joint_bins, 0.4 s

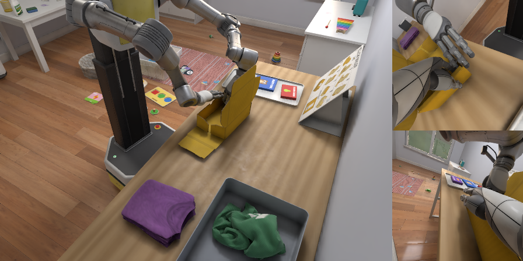R joints 92 18 -131 108 125 25 -21, 438 97 779, -18 29 -94, 20 95 25, 37, tips 30 105 101, 29 152 109, 4 164 112, -19 161 99. L joints 32 47 -45 109 73 -77 -45, 533 217 793, 4 23 -97, 12 97 23, 4, tips 20 -58 133, 26 -80 131, 5 -76 137, -15 -70 130. Torso joints 748. Base. Camera 1130 -756 1633, -48 55 -68, 75 66 0

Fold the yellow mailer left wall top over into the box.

128 128 128 128 128 128 128 94 128 128 128 128 128 128 128 129 127 128 125 130 128 128 128 128 128 128 128 0 128 128 128 128 128 128 128 128 128 128 128 128 128 128 128 128
